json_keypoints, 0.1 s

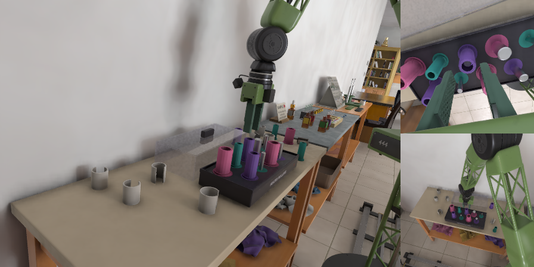R 688 -28 133, 0 0 -100, -72 -69 0, 40. Base. Camera 979 675 332, -19 -94 -29, -98 16 11
{"arm": {"points": [687.8, -27.7, 252.9, 709.3, -6.8, 132.9, 666.2, -48.4, 132.9]}, "base": [0.0, 0.0, 0.000]}

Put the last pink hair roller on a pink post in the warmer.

{"arm": {"points": [687.8, -27.7, 252.7, 709.3, -6.8, 132.7, 666.2, -48.4, 132.7]}, "base": [-1.5, -1.6, 0.001]}
